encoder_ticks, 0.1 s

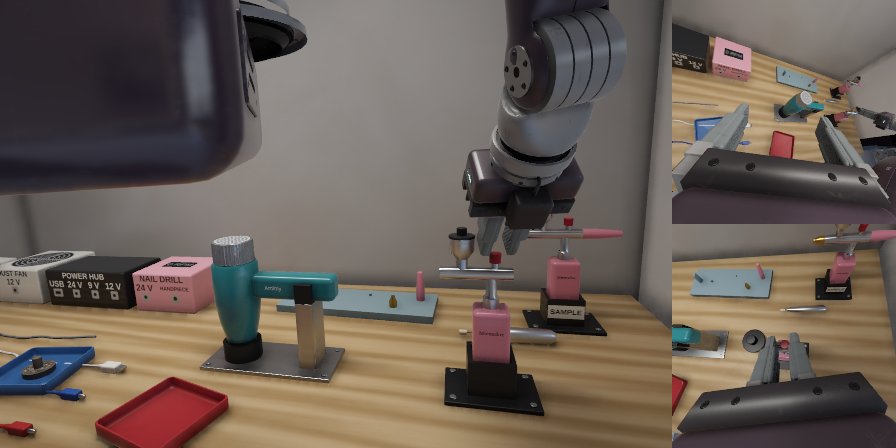R joints 88 6 80 85 94 39 14, 212 -475 1056, 63 -14 -76, -21 -98 0, 18. L joints 18 -11 51 133 -75 -53 -147, 327 93 1212, 49 -65 -58, -56 -75 35, 94. Torso joints 930. Base. Camera -228 -229 1177, 97 -13 -19, -14 -99 -6
3044,2112,2956,3020,3120,2491,2204,18,2251,1925,2631,3564,1195,1448,379,94,930,0,0,2048

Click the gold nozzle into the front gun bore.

3031,2061,2908,3075,3049,2477,2218,18,2250,1927,2631,3563,1195,1448,378,94,930,0,0,2048
